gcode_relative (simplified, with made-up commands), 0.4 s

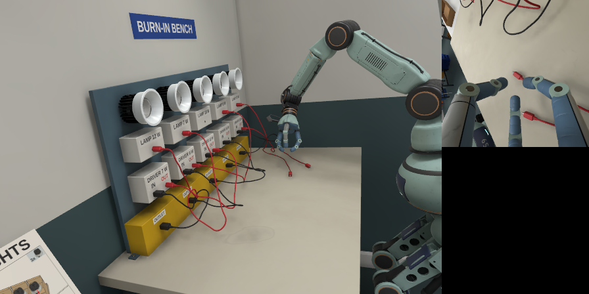R 462 -20 900, -1 70 -71, 4 -71 -70, 29, tips 0 -23 146, 19 11 146, -20 11 146. Base. Camera 174 1262 1298, 40 -88 -27, -92 -38 -13

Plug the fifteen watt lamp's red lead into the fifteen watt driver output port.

G91 G1 X-10.8 Y9.8 Z-36.2 A1.1 B0.3 C6.1 S28.7
